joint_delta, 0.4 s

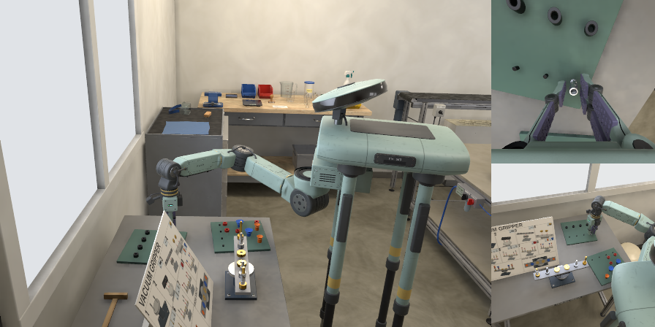R joints 36 100 -84 96 -80 95 35, 737 114 40, 0 0 -100, 44 -90 0, 25. Torso joints 616. Base. Camera 183 1428 860, 19 -91 -36, -98 -21 4

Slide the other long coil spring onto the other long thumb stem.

R500500500500500500500475 B500500500
